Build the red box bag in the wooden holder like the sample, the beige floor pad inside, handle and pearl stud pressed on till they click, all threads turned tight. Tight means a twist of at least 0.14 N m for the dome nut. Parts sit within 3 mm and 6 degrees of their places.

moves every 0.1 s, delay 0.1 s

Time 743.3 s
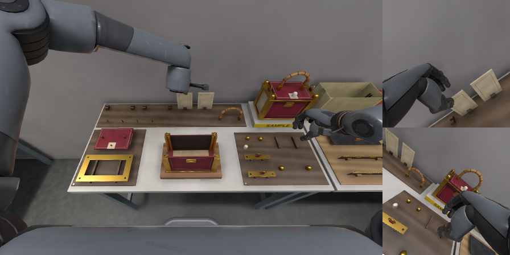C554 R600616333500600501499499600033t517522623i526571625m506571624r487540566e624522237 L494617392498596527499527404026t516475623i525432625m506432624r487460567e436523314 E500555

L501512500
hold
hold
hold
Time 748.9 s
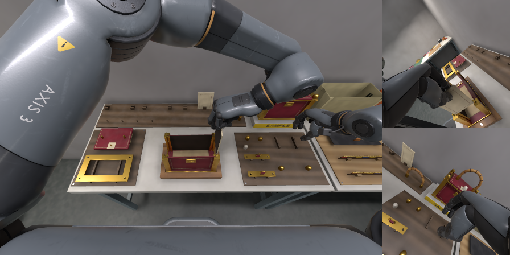C554 R600616333500600501499499600033t517522623i526571625m506571624r487540566e624522237 L522594324485599499599515501000t516463623i524448625m506447624r486458556e478515305 E500555

hold
L500503500
L500506500500500501500
L500507500
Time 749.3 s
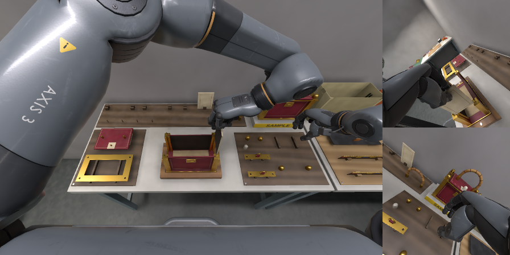C554 R600616333500600501499499600033t517522623i526571625m506571624r487540566e624522237 L522595324485599499599515501000t516463623i524448625m506447624r486458556e479515305 E500555

L500506500
L500504500
hold
hold
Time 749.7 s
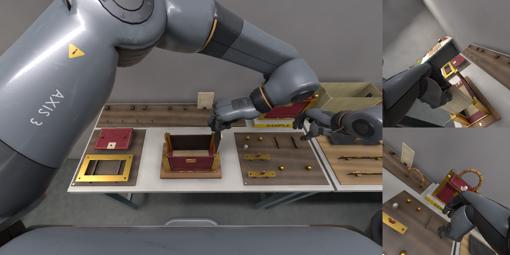C554 R600616333500600501499499600033t517522623i526571625m506571624r487540566e624522237 L522597324484599499599516501000t516463623i524448625m506447624r486458556e479517305 E500555

hold
L500510500
L500521500t502481493m500506497r500499500
L500529500e504520505
L500533500
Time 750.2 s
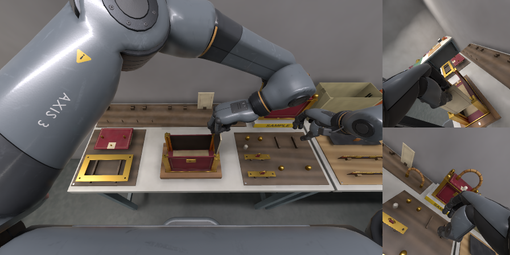C554 R600616333500600501499499600033t517522623i526571625m506571624r487540566e624522237 L522601325484599499599516501000t516463623i524448625m506447624r486458556e480520305 E500555

L500535499
L500535499500500499500e500529506
L500530499e497530507
L499525499e497526505
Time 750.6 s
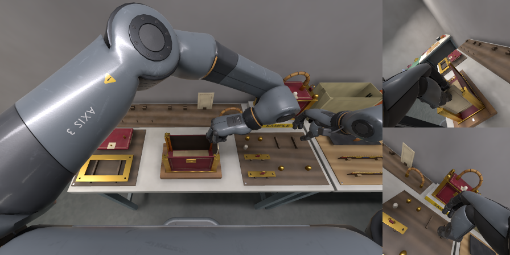C554 R600616333500600501499499600033t517522623i526571625m506571624r487540566e623522238 L522616324484599499599516501000t516463623i524448625m506447624r486457556e482531308 E500555

L499518500e498519503
L500512499e498514502
L500506500e499508501
hold
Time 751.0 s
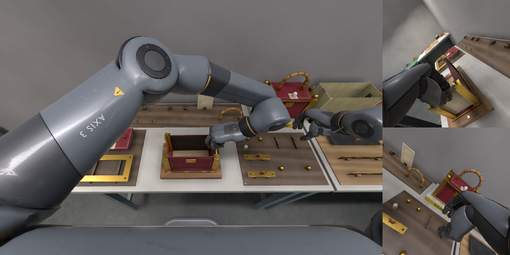C554 R600617333500600501499499600033t517522623i526571625m506571624r487540566e624522238 L522625324484599499599516501000t516463623i524448625m506447624r486457556e481540309 E500555

L500500500
hold
Rt500502500i500497499m500498500 Lt502486495i499509496m500505498
Rm500499500 Lt501495499i500503499m500502500
Rt500507499i500496499m500498499r500500499 L500500500500499500500t500501500i500499500m500499500e497506502
